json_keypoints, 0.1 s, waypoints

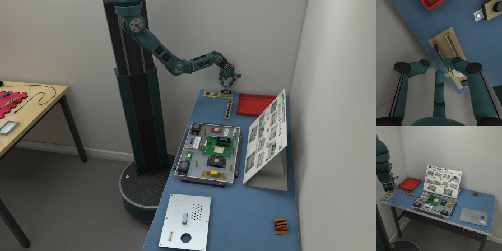R -22 540 58, -10 6 -99, -3 -100 -6, 19, tips 0 -18 152, 15 9 152, -15 9 153. Base. Camera 1476 -179 1043, -75 23 -62, 32 95 -5
{"arm": {"points": [-9.6, 532.4, 176.9, -21.2, 559.0, 58.8, -22.3, 520.4, 56.6], "thumb": [0.0, -17.9, 152.2], "index": [15.0, 8.6, 152.4], "middle": [-15.4, 8.9, 152.6]}, "base": [0.0, 0.0, 0.000]}

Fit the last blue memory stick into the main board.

{"arm": {"points": [-8.9, 534.2, 162.9, -20.5, 560.9, 44.8, -21.7, 522.2, 42.6], "index": [15.1, 8.6, 152.3], "middle": [-15.5, 8.8, 152.6]}}
